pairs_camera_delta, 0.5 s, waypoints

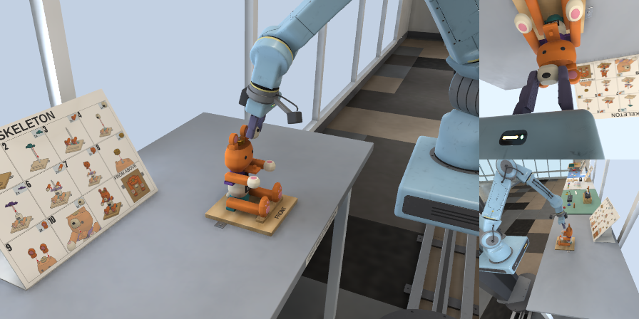R 27 -62 1003, -22 82 53, -44 40 -80, 31. Camera 599, 0 -90 -44

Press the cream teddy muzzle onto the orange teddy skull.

position x=+4 y=+60 z=+20 rotation rx=+0.2 ry=+1.0 rz=+0.6 grip=-10
